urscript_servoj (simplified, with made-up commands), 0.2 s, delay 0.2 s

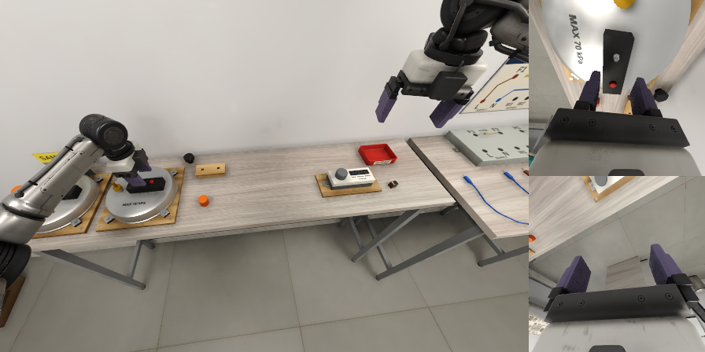R joints 123 28 -111 68 -61 97 -143, 609 -213 368, 0 0 -100, 0 -100 0, 94. L joints 60 58 -48 84 74 -103 122, 553 460 110, 1 -2 -100, 97 22 0, 49. Torso joints 298. Base. Camera 235 13 592, 62 10 -78, 16 -99 0
right: servoj([2.1523, 0.4824, -1.9434, 1.1859, -1.0710, 1.6918, -2.5044])
right: rq_move(0)
left: servoj([1.0443, 1.0049, -0.8331, 1.4735, 1.2838, -1.7956, 2.1286])
left: rq_move(123)
set_torso([0.298])
set_base([0.000, 0.000, 0.0000])

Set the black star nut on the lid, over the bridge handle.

left: servoj([1.1320, 0.8885, -0.8988, 1.3556, 1.1621, -1.6961, 1.5814])
left: rq_move(96)
set_base([0.000, 0.000, 0.0003])
